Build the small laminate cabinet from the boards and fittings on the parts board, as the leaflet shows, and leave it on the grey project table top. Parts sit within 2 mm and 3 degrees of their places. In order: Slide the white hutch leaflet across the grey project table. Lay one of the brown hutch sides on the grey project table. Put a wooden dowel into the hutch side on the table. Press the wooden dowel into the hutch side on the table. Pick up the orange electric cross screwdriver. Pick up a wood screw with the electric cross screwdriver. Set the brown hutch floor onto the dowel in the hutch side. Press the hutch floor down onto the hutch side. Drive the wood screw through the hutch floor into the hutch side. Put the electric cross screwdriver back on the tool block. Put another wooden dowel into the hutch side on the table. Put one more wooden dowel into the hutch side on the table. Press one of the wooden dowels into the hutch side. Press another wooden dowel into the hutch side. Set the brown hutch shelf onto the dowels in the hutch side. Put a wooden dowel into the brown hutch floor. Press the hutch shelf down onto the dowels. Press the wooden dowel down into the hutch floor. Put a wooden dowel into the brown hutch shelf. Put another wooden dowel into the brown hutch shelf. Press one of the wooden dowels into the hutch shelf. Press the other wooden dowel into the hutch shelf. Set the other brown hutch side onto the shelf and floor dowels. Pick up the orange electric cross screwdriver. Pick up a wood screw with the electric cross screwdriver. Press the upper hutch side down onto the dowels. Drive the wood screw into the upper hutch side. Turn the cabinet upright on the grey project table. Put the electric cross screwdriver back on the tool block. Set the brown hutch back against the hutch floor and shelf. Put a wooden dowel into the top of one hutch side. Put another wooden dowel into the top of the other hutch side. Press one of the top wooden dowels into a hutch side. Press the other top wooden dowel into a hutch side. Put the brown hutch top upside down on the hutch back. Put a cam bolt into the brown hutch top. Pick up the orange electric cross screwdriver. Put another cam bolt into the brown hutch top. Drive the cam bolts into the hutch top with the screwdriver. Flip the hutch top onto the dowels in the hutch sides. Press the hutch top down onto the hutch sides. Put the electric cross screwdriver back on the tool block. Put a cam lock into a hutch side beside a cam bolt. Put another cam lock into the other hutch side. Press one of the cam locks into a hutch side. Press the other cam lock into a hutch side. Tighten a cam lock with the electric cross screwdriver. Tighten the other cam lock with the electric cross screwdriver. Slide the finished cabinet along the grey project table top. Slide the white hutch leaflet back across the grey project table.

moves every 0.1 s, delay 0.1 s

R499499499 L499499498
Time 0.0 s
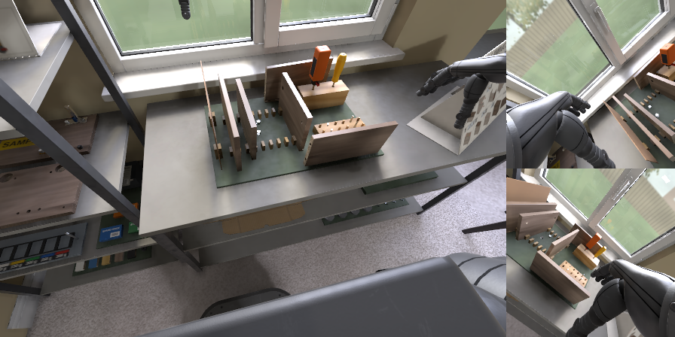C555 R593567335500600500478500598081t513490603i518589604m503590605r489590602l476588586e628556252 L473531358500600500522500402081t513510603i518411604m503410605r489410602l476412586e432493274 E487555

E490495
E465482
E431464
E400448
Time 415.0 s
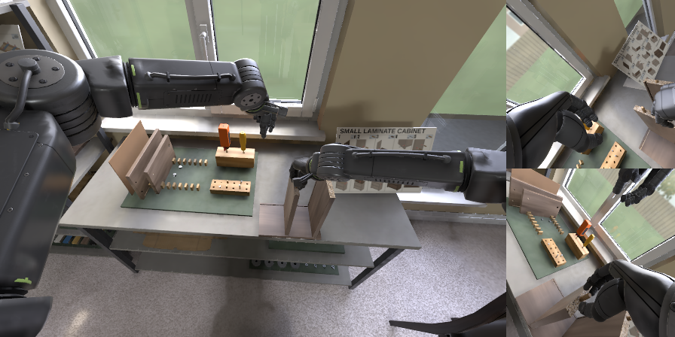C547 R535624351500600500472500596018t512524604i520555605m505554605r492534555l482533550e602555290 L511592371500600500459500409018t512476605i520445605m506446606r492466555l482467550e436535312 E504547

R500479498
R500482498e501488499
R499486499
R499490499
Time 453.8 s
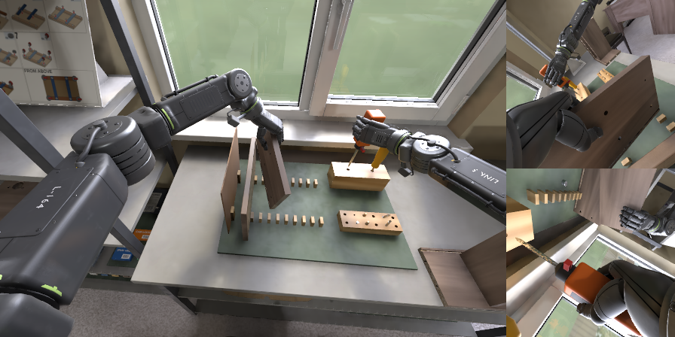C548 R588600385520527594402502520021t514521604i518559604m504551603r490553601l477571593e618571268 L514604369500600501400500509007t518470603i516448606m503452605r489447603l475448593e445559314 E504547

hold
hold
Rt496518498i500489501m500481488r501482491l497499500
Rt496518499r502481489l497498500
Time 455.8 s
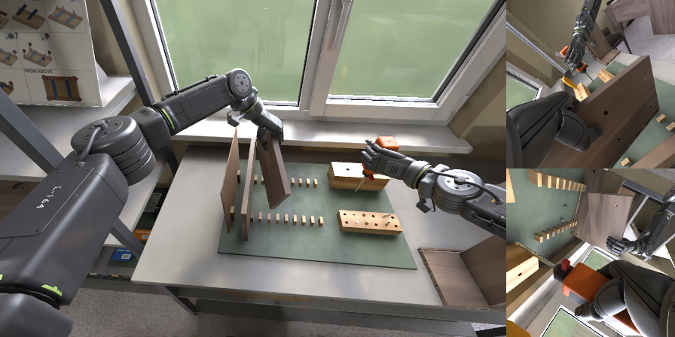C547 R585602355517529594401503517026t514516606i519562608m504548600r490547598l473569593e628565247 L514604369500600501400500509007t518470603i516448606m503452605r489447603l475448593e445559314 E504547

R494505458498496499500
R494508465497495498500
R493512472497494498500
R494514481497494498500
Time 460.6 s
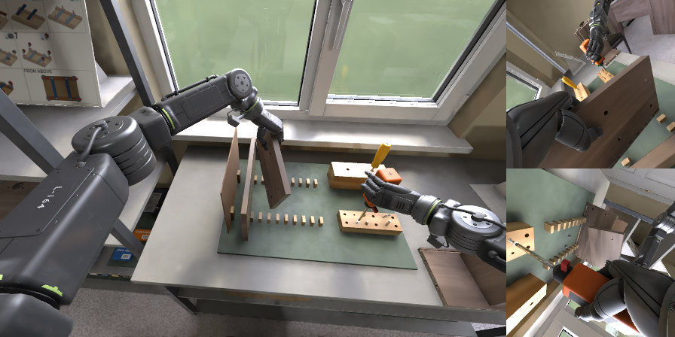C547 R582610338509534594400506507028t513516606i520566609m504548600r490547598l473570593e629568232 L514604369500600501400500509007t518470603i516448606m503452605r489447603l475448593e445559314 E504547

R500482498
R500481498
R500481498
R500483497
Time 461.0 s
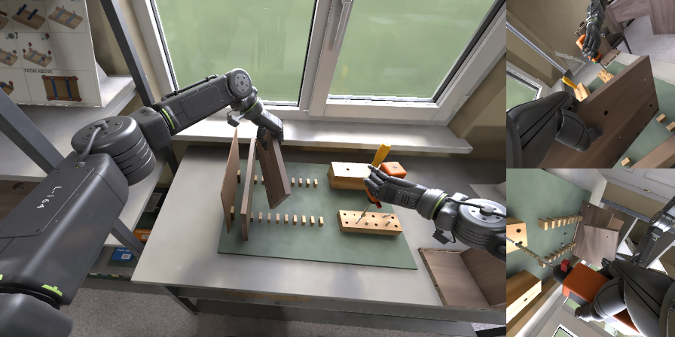C547 R582605338509534594400506507028t513516606i520566609m504548600r490547598l473570593e630563232 L514604369500600501400500509007t518470603i516448606m503452605r489447603l475448593e445559314 E504547

R500486497
hold
R499494498
hold
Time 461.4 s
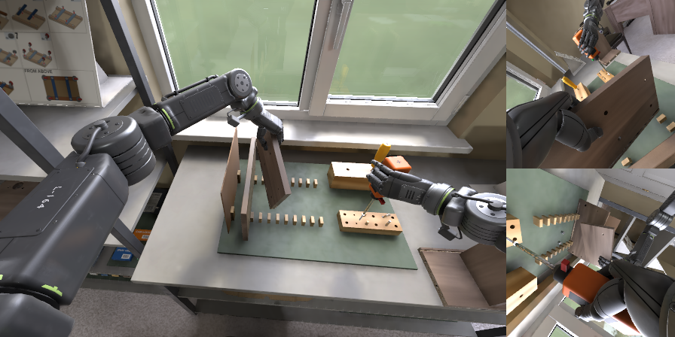C547 R582601338509534594400506507028t513516606i520566609m504548600r490547598l473570593e630559232 L514604369500600501400500509007t518470603i516448606m503452605r489447603l475448593e445559314 E504547

hold
hold
hold
hold
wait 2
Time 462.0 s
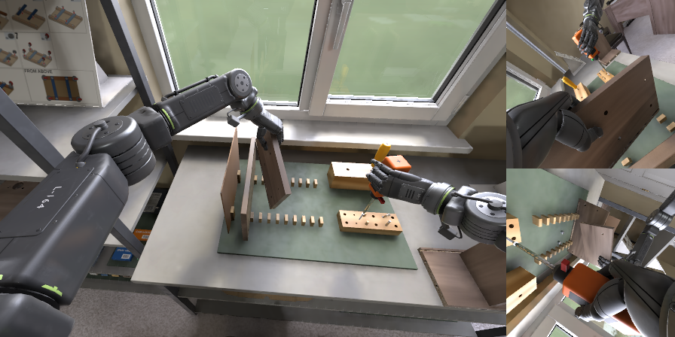C547 R582601338509534594400506507028t513516606i520566609m504548600r490547598l473570593e630559232 L514604369500600501400500509007t518470603i516448606m503452605r489447603l475448593e445559314 E504547

hold
hold
hold
hold
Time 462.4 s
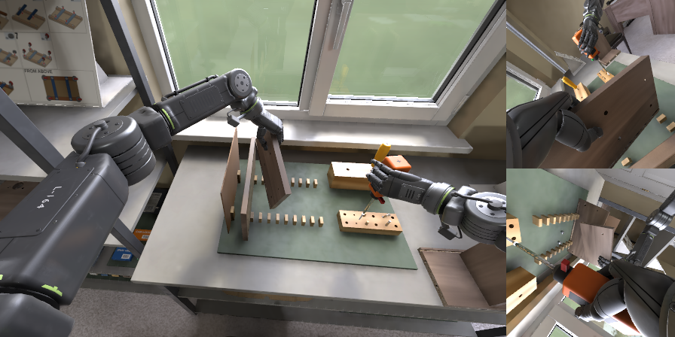C547 R582601338509534594400506507028t513516606i520566609m504548600r490547598l473570593e630559232 L514604369500600501400500509007t518470603i516448606m503452605r489447603l475448593e445559314 E504547

hold
hold
hold
hold
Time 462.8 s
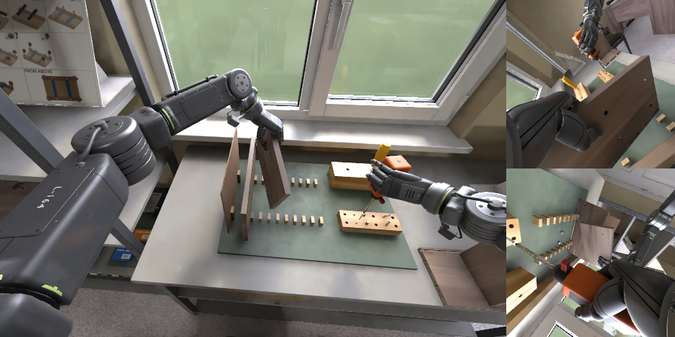C547 R582601338509534594400506507028t513516606i520566609m504548600r490547598l473570593e630559232 L514604369500600501400500509007t518470603i516448606m503452605r489447603l475448593e445559314 E504547

hold
hold
R500479497 L499475498
R500459497 L499453498
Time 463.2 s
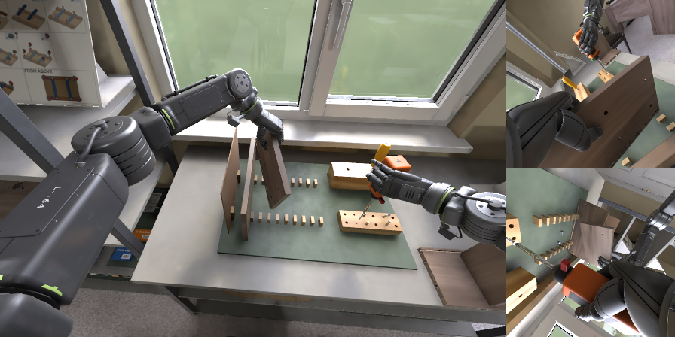C547 R582601338509534594400506507028t513516606i520566609m504548600r490547598l473570593e630559232 L514604369500600501400500509007t518470603i516448606m503452605r489447603l475448593e445559314 E504547

R500443497e501465494 L499434498
R500439497e499466495 L498429497e509459501
R500440497 L498429497499500500500e513456498
R500439498 L499427499e518452494
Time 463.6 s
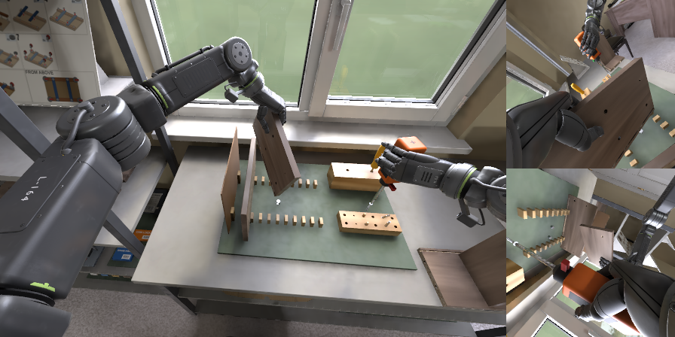C547 R582584338509534594400506507028t513516606i520566609m504548600r490547598l473570593e631549231 L514585369500600501400500509006t520470602i516448606m503453605r489447603l475448593e446550315 E504547

R499440498 L499430499e522455492
R499442498 L499433498e528452489
R499457498 L499445497e530453486
R499475498 L499459497e530458484
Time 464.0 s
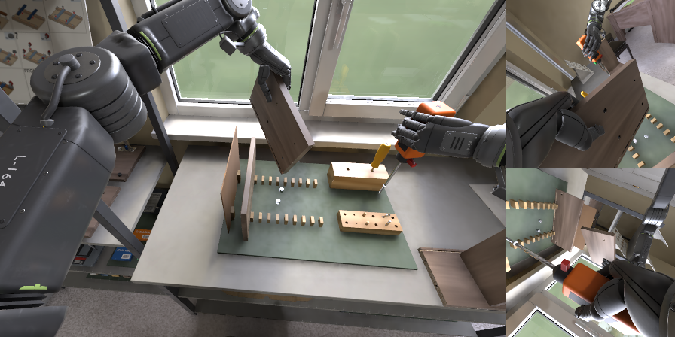C547 R583565338509534593400506507028t513516606i520566609m504548600r490547598l473570593e629537228 L514562369500600500400500509005t521469602i516448606m503454605r489447603l475448593e451534313 E504547

L498484498e517475490
L498508499e501494497
L497523499e491507504
L497524499e490511504
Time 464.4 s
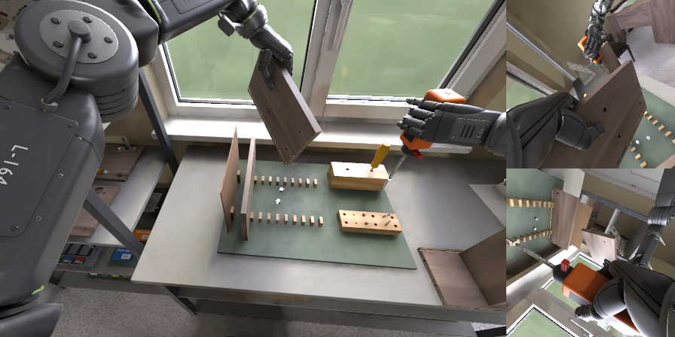C547 R583561338509534594400506507028t513516606i520566609m504548600r490547598l473570593e628535228 L514558369500600501400500509005t522469602i516448606m503455604r489447603l475448593e456523309 E504547

L497516498e494510503
L499507497e498508502
L499502496
hold
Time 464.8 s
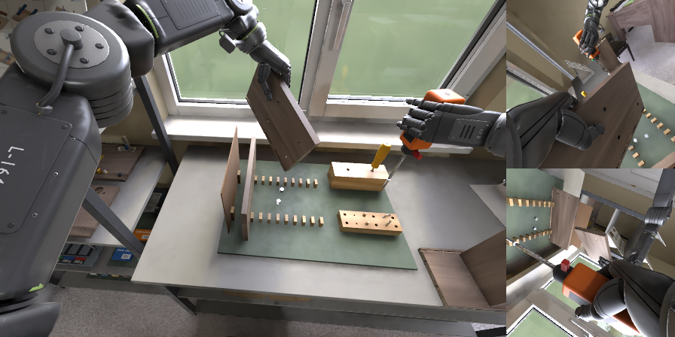C547 R583561338509534594400506507028t513516606i520566609m504548600r490547598l473570593e629535227 L514564369500600500400500508004t523469602i516448606m503455604r489447603l475448593e453526310 E504547

L498499498
hold
hold
hold
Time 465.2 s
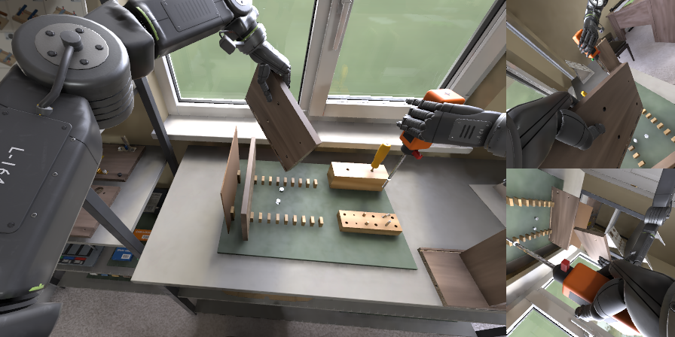C547 R583561338509534594400506507028t513516606i520566609m504548600r490547598l473570593e629535228 L514564369500600500400500508004t524468602i516448606m503456604r489447603l475448593e453527310 E504547

hold
hold
L498498496
hold
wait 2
